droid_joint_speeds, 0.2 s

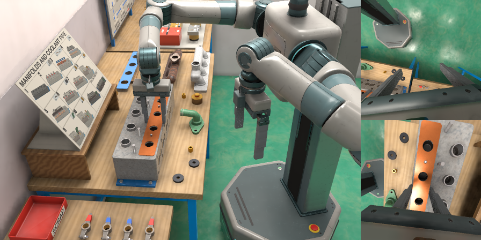R joints 97 13 -98 95 -84 84 8, 580 26 124, 0 0 -100, 96 -29 0, 55. L joints 128 79 -96 134 -63 107 -117, 353 402 289, 0 0 -100, -7 100 0, 128. Torso joints 617. Base. Camera 660 1167 970, -12 -79 -60, -98 18 -4

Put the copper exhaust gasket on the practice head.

[0.02, 0.00, 0.01, 0.01, 0.02, 0.02, 0.00, 0.65, 0.00, 0.00, 0.00, 0.00, 0.00, 0.00, 0.00, 0.00, 0.000, 0.000, 0.000, 0.00]
